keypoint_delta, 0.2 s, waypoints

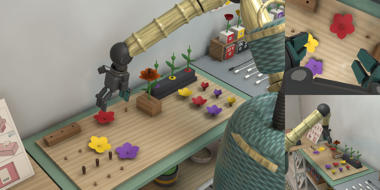R -115 973 1355, -18 98 5, 71 9 70, 106. Base. Camera 1126, 0 57 82, 100 0 0

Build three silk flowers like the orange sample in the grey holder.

R461560440498499500498501500 B499500500
